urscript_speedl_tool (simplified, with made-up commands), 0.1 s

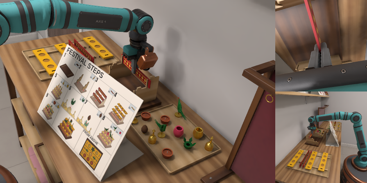R 53 665 1071, 0 100 0, 85 0 53, 3. Base. Camera 1543, 6 59 81, 100 -10 0

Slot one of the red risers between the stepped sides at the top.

speedl(in_tool([0.005, -0.007, 0.010, 0.02, -0.01, 0.00]), a=5)
rq_move(213)
set_base([0.000, 0.000, 0.00])
